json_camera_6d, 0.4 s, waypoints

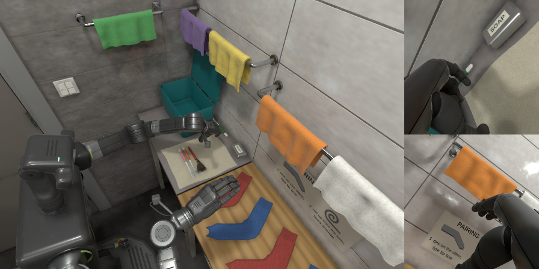R 64 184 736, 67 4 74, 47 -80 -38, 96, tips 15 -12 123, 21 106 124, 4 106 125, -13 107 122, -28 104 102. L 36 19 1149, -17 45 88, -89 31 -33, 46, tips 15 -6 121, 14 -89 123, 7 -44 74, -10 -40 66, -21 -39 60. Base. Camera 1755, 0 -69 -73
{"right": {"position": [0.064, 0.184, 0.736], "rotation": [-0.580, -0.601, 0.550, 0.467, -0.798, -0.380], "gripper": 0.096, "thumb": [0.015, -0.012, 0.123], "index": [0.021, 0.106, 0.124], "middle": [0.004, 0.106, 0.125], "ring": [-0.013, 0.107, 0.122], "little": [-0.028, 0.104, 0.102]}, "left": {"position": [0.036, 0.019, 1.149], "rotation": [0.418, 0.839, -0.348, -0.893, 0.310, -0.326], "gripper": 0.046, "thumb": [0.015, -0.006, 0.121], "index": [0.014, -0.089, 0.123], "middle": [0.007, -0.044, 0.074], "ring": [-0.010, -0.040, 0.066], "little": [-0.021, -0.039, 0.060]}, "base": [0.000, 0.000, 0.000]}

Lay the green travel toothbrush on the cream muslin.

{"right": {"position": [0.064, 0.184, 0.737], "rotation": [-0.580, -0.600, 0.551, 0.467, -0.799, -0.379], "gripper": 0.096, "thumb": [0.015, -0.012, 0.123], "index": [0.021, 0.106, 0.124], "middle": [0.004, 0.106, 0.125], "ring": [-0.013, 0.107, 0.122], "little": [-0.028, 0.104, 0.102]}, "left": {"position": [0.062, -0.010, 1.186], "rotation": [0.398, 0.883, -0.250, -0.891, 0.308, -0.332], "gripper": 0.055, "thumb": [0.016, 0.002, 0.124], "index": [0.015, -0.096, 0.126], "middle": [0.007, -0.044, 0.074], "ring": [-0.010, -0.041, 0.066], "little": [-0.021, -0.039, 0.060]}, "base": [0.000, 0.000, 0.000]}
